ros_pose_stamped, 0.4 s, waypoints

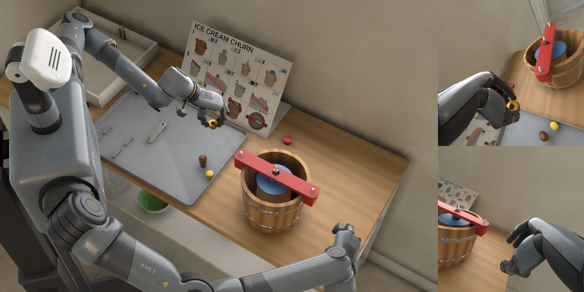R 694 -236 243, 5 49 -87, 68 62 38, 39, tips 17 19 124, 26 75 125, 6 75 124, -13 40 67. L 470 245 258, 0 0 -100, -100 3 0, 22, tips 17 -28 123, 25 -65 125, 6 -68 124, -14 -43 56. Base. Camera 260 -834 1572, 13 59 -79, 97 -23 -2
right_pose: {position: {x: 0.6939, y: -0.2356, z: 0.2427}, orientation: {x: -0.362, y: -0.897, z: -0.242, w: 0.072}}
right_gripper: {position: 0.0391}
right_thumb: {thumb_x: 0.0170, thumb_y: 0.0191, thumb_z: 0.1237}
right_index: {index_x: 0.0261, index_y: 0.0746, index_z: 0.1246}
right_middle: {middle_x: 0.0056, middle_y: 0.0748, middle_z: 0.1243}
right_ring: {ring_x: -0.0131, ring_y: 0.0404, ring_z: 0.0669}
left_pose: {position: {x: 0.4699, y: 0.2447, z: 0.2581}, orientation: {x: -0.695, y: 0.719, z: 0.002, w: 0.001}}
left_gripper: {position: 0.0223}
left_thumb: {thumb_x: 0.0167, thumb_y: -0.0277, thumb_z: 0.1233}
left_index: {index_x: 0.0252, index_y: -0.0652, index_z: 0.1248}
left_middle: {middle_x: 0.0056, middle_y: -0.0677, middle_z: 0.1244}
left_ring: {ring_x: -0.0136, ring_y: -0.0433, ring_z: 0.0561}
base: {forward: 0.0000, left: 0.0000, turn_left: 0.000}

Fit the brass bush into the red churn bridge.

right_pose: {position: {x: 0.6938, y: -0.2357, z: 0.2425}, orientation: {x: -0.362, y: -0.897, z: -0.242, w: 0.072}}
right_gripper: {position: 0.0393}
right_thumb: {thumb_x: 0.0171, thumb_y: 0.0189, thumb_z: 0.1237}
right_index: {index_x: 0.0260, index_y: 0.0747, index_z: 0.1246}
right_middle: {middle_x: 0.0056, middle_y: 0.0749, middle_z: 0.1243}
right_ring: {ring_x: -0.0131, ring_y: 0.0404, ring_z: 0.0674}
left_pose: {position: {x: 0.5481, y: 0.1329, z: 0.2995}, orientation: {x: -0.511, y: 0.860, z: -0.001, w: 0.003}}
left_gripper: {position: 0.0076}
left_thumb: {thumb_x: 0.0188, thumb_y: -0.0465, thumb_z: 0.1178}
left_index: {index_x: 0.0242, index_y: -0.0549, index_z: 0.1217}
left_middle: {middle_x: 0.0056, middle_y: -0.0591, middle_z: 0.1215}
left_ring: {ring_x: -0.0134, ring_y: -0.0433, ring_z: 0.0562}
